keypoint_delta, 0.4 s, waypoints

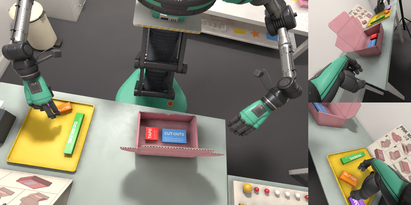R -318 697 300, -1 100 0, 39 0 -92, 72, tips 15 3 125, 24 89 125, 6 90 125, -10 40 66, -21 39 60. L 387 673 239, -11 99 -9, 80 14 58, 26, tips 15 -26 125, 21 -68 125, 4 -67 126, -12 -67 121, -27 -70 109. Base. Camera 1524, 9 90 42, 99 -10 0

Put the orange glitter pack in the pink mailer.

R501538503504500486496500513t500505500i500492500m500493501r500501499l500500500 L500500500504501503496500497t500499500i500500500m500499500r500500500l500499500
